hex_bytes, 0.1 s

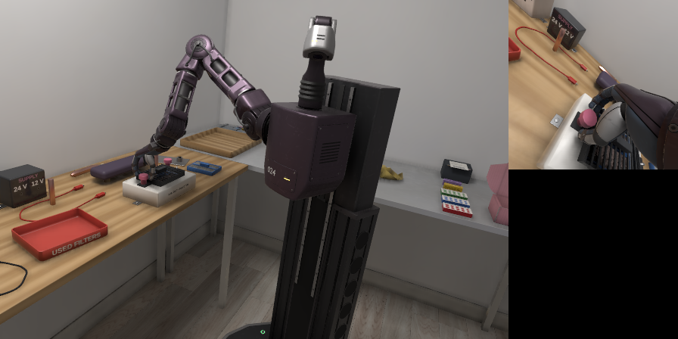R -312 451 1094, 0 100 0, -89 0 46, 40, tips 13 14 104, 20 66 105, 6 66 105, -9 34 50, -18 34 45. Base. Camera 543, 4 34 94, 99 -11 0

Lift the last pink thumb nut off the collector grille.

8027FE7FB8007EFAAB7FD8008008008008008008008008008027F9814800800800800800800
